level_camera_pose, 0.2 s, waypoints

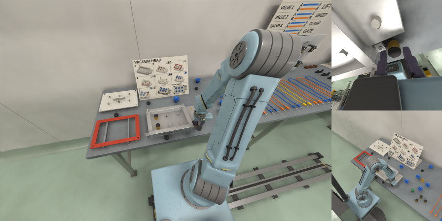R 196 588 408, 0 100 0, 100 0 0, 33. Base. Camera 625, 0 75 66, 100 0 0
R549647352500600500600500500033 B500500500

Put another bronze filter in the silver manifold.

R549650352500600500600500500033
